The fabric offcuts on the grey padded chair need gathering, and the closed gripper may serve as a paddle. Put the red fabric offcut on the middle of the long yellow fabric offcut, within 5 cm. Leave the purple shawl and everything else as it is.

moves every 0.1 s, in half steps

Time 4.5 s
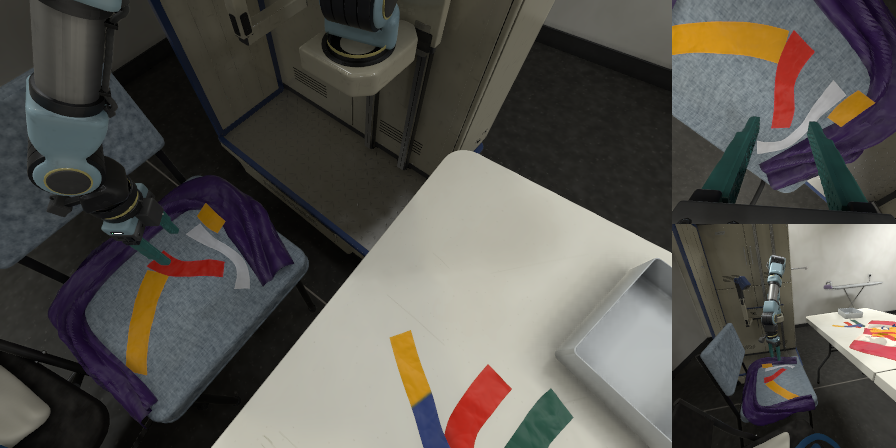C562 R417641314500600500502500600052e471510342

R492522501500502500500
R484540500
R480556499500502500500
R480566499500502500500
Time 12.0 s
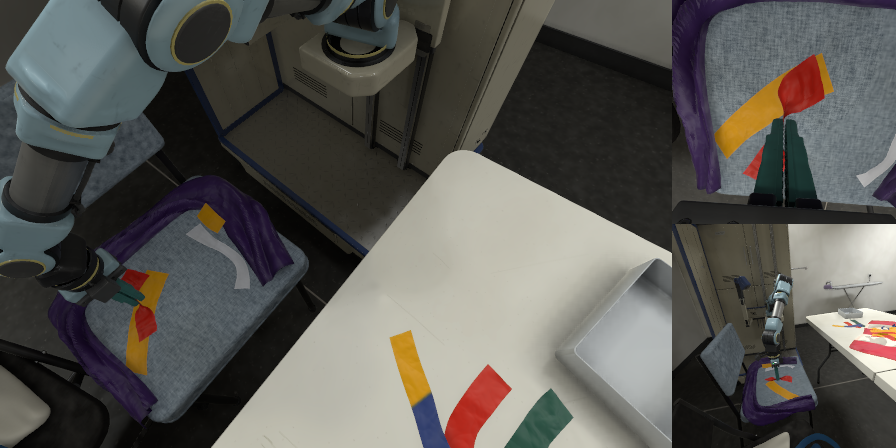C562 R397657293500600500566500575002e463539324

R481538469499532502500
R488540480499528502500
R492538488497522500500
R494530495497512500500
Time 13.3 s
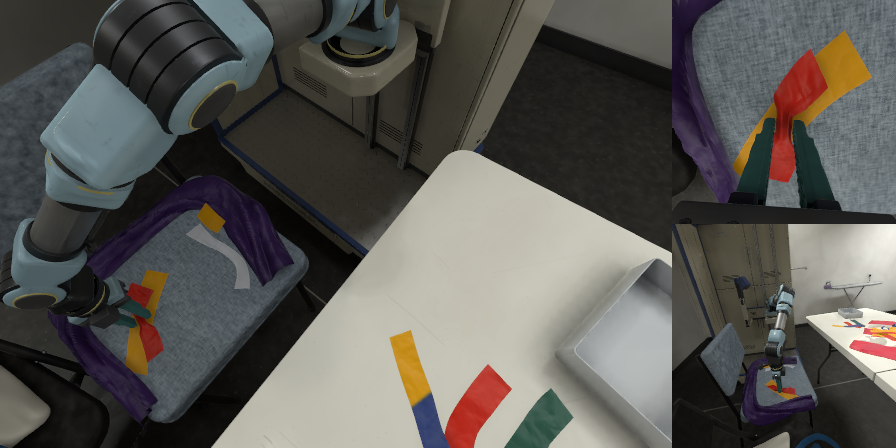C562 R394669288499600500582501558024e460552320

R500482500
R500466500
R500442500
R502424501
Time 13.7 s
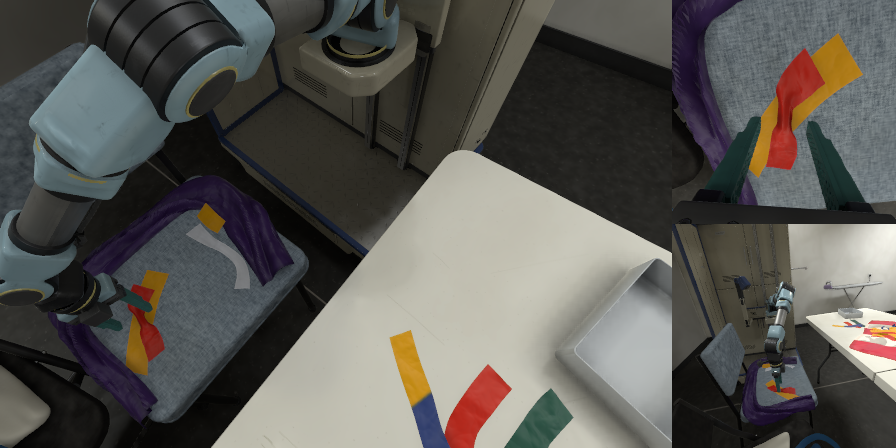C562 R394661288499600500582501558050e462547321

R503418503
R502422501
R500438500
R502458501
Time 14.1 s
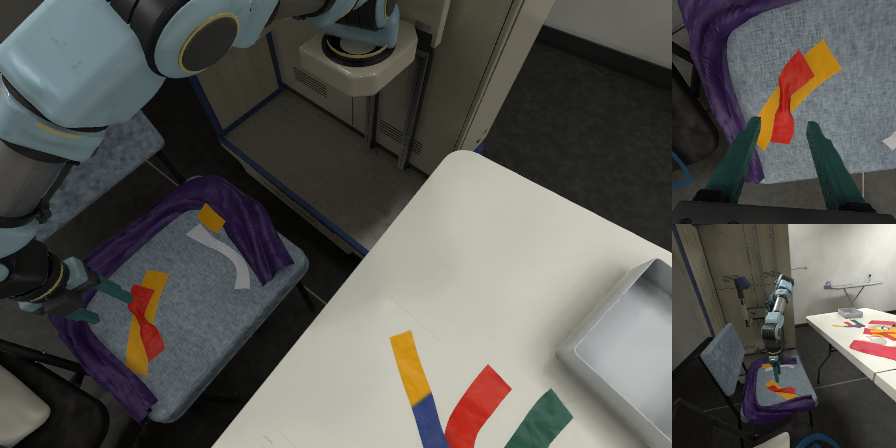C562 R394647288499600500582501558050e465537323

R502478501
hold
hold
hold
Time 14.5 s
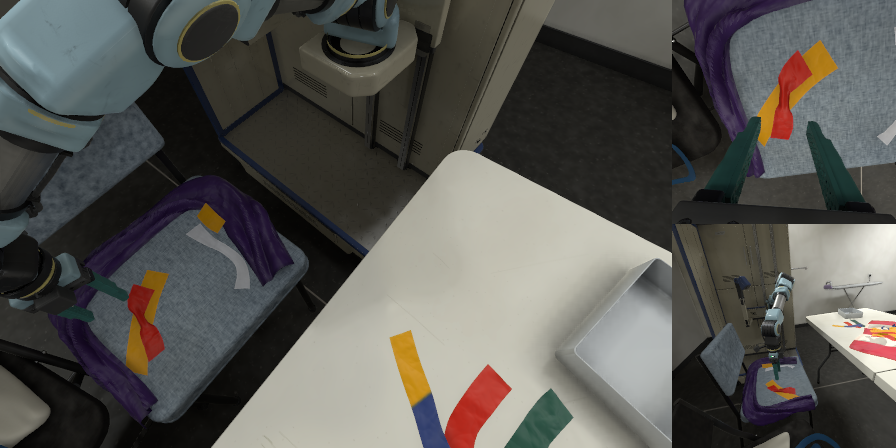C562 R394643288499600500582501558050e466536324

hold
hold
hold
hold
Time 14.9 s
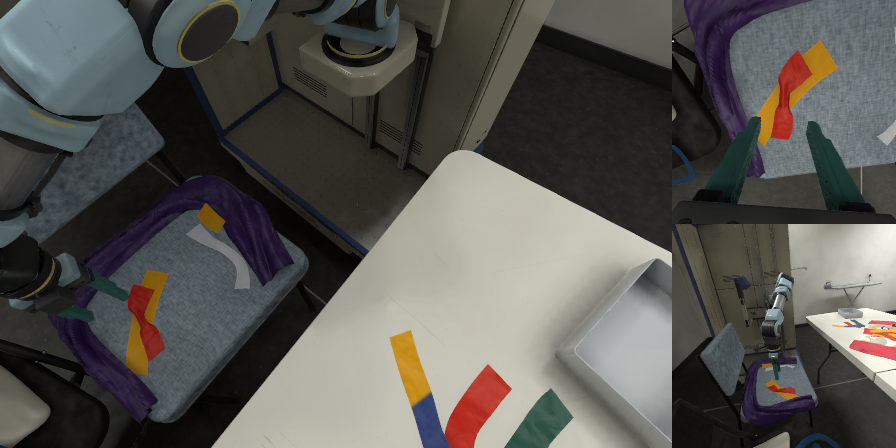C562 R394643288499600500582501558050e466536324

hold
hold
hold
hold
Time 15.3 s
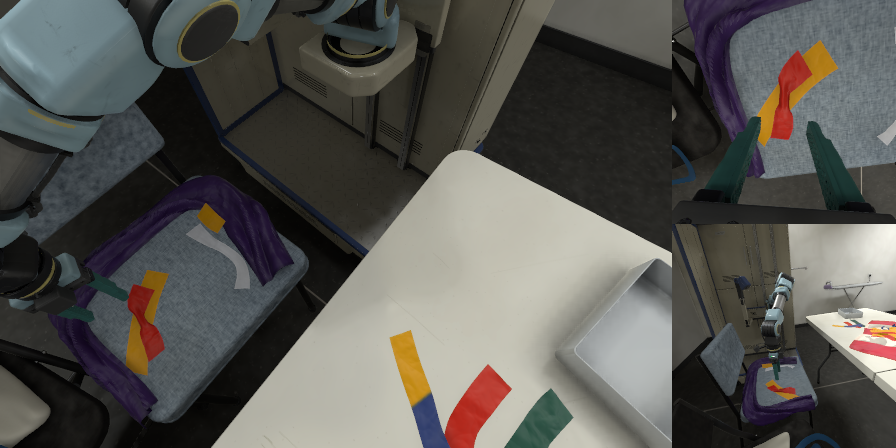C562 R394643288499600500582501558050e466536324

done
